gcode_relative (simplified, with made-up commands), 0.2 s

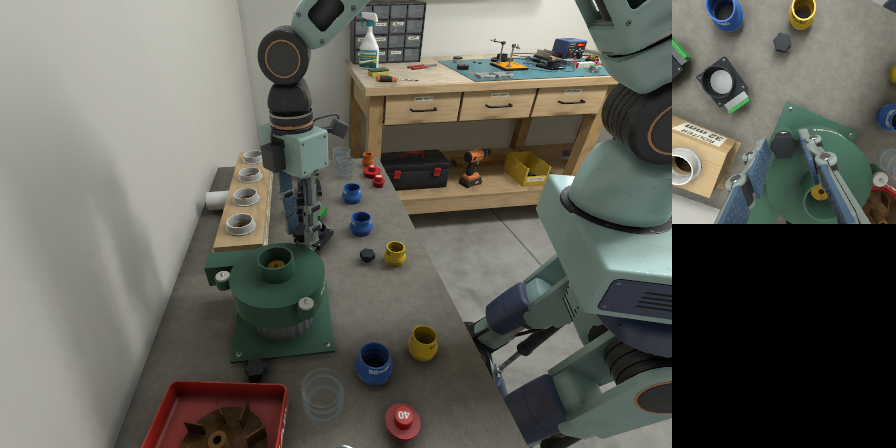R 530 67 145, 0 1 -100, -84 54 1, 40. Base. Camera 356 551 505, 18 -80 -57, -98 -21 -2

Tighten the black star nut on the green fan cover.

G91 G1 X-0.4 Y0.6 Z-0.8 A0.0 B0.0 C23.4 S40.1
